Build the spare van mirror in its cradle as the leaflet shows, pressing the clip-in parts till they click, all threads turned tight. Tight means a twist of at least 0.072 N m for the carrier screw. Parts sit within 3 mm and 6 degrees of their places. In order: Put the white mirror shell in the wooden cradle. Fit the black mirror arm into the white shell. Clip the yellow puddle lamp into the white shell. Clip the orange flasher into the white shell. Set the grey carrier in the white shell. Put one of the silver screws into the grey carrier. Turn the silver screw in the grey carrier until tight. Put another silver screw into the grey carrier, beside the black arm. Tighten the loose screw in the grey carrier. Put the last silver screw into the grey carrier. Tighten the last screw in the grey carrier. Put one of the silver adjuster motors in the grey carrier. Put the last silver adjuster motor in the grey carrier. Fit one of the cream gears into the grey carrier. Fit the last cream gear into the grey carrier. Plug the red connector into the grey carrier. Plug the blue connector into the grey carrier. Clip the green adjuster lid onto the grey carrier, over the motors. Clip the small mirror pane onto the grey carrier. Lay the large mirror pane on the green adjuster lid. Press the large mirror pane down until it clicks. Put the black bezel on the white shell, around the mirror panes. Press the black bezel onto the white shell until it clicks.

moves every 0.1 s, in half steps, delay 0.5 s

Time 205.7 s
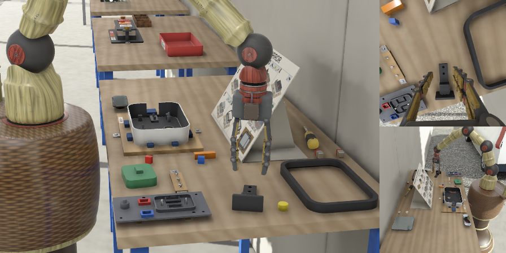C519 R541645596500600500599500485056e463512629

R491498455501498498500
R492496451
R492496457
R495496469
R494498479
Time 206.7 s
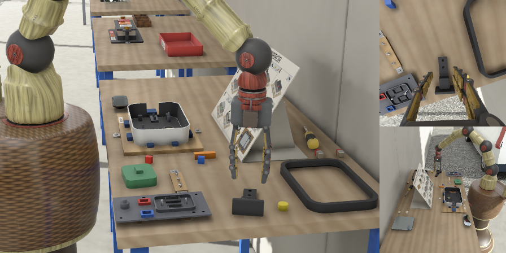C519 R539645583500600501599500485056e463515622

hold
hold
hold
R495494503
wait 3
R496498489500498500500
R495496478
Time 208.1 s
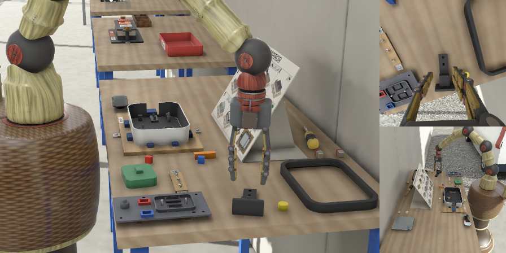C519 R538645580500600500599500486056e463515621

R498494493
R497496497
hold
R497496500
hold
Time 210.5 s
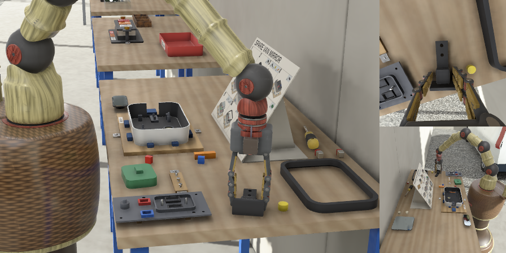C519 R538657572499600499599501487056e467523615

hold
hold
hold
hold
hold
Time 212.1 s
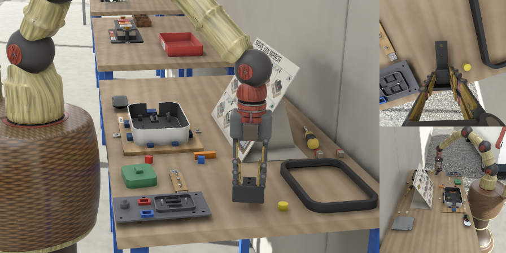C519 R537642576500600499600500494037e461514620

R453496607502436501500
R454494606502436501500
R451494606502436501500
R454494606502436501500
R453494607502436501500
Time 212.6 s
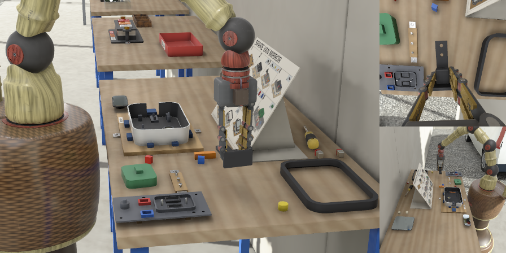C519 R528635597501600498592500538037e450502634

R454494606502436501500
R454494606503436500500
R454494606503436500500
R453496607502436501500
R453494607500436500500
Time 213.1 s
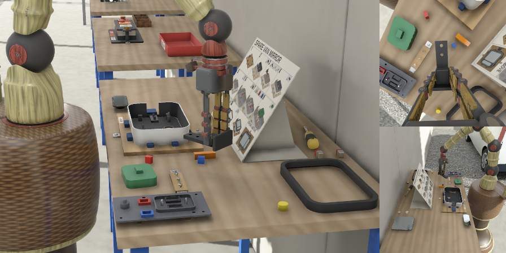C519 R516635627501600498552501585037e440495647

R454494606503436500500
R454494606503436500500
R454494606502436501500
R456494607502436501500
R456496607504436501500
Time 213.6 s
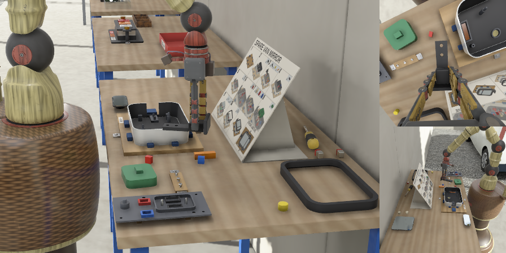C519 R506634651501600499504501600037e430491657

R456496607504436501500
R454494606503436500500
R454494606502436501500
R454496606502436501500
R456496607503436503500
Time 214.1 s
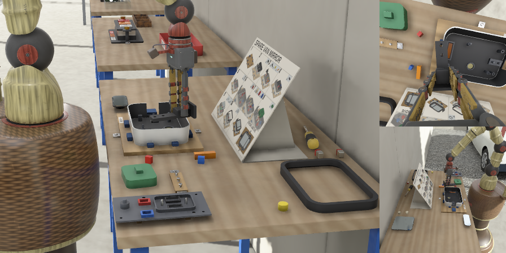C519 R494634681502600500445501584037e422489664

R456496607504436501500
R457494605504436501500
R457494603503438503500
R459496597503442503500
R466508576502454501500
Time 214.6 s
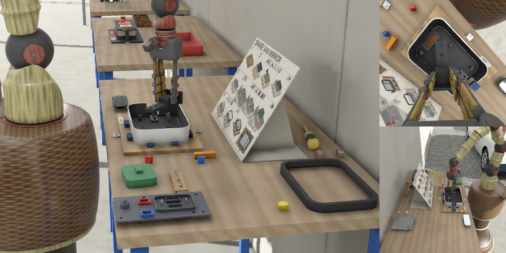C519 R482633708501600500409501541037e418488672

R478520553503468500500
R489524528504482501500
R497522510
R500514500502498501500
R500508497500500500500
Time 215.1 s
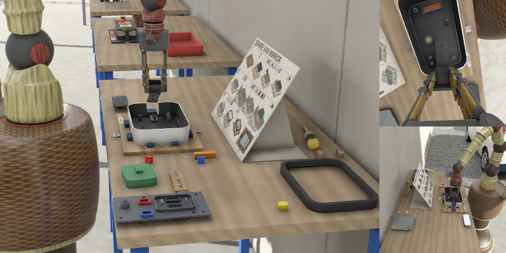C519 R472633731500600501400500494037e418490681

R498502499
hold
hold
hold
hold
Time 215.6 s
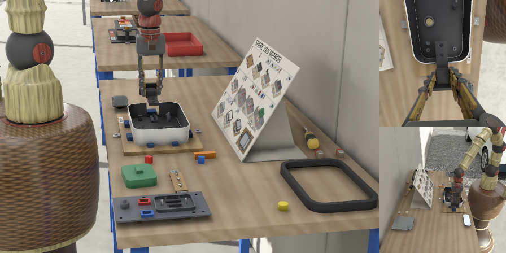C519 R470639737499600502402500482037e421492685

hold
R501496496
R502496494
hold
hold
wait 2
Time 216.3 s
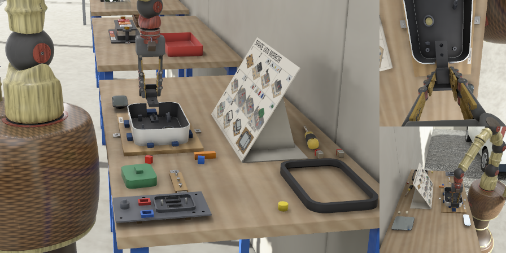C519 R470640737499600502402500483037e421492685

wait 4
R501506496
R500518494501498498500
R500532494
R498536496
R500530497
R500520497
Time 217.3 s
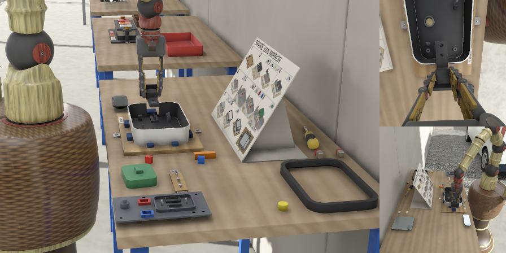C519 R471640736500600502402500483037e422493685

R500514497
R498512496
R498508496
R500504497
hold
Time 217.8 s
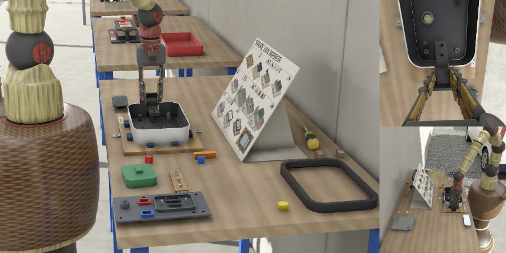C519 R471648736500600502402500482037e425496689

R498500499
hold
hold
R498500499503500500510
R500500497503500500508
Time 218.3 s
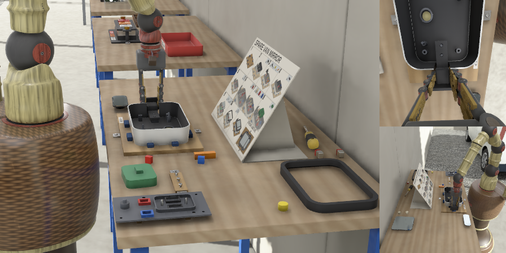C519 R471651736500600501402501482037e427497691

hold
hold
hold
R498496499502500501500
hold
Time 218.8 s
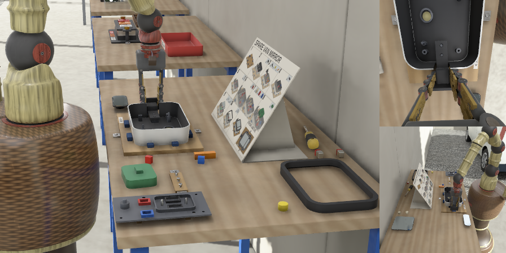C519 R471651736501600501402501482037e427497691

hold
R500496497
hold
hold
R500484497
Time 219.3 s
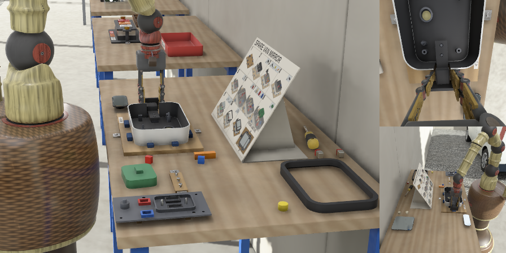C519 R471651736500600502402500482045e427497691

R500466497
R502434494
R505414485500500500497
R520410462
R535428432
R548460410
R553490398
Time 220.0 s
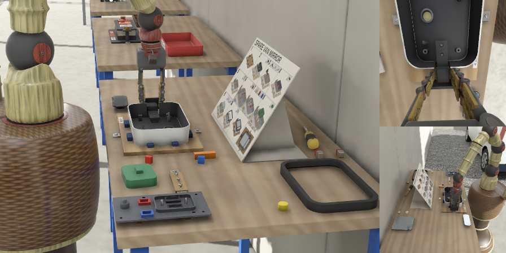C519 R471647736500600502402500482045e424495687

R556506395
R557510394
R556510392
R556510392497498497500
R556510392
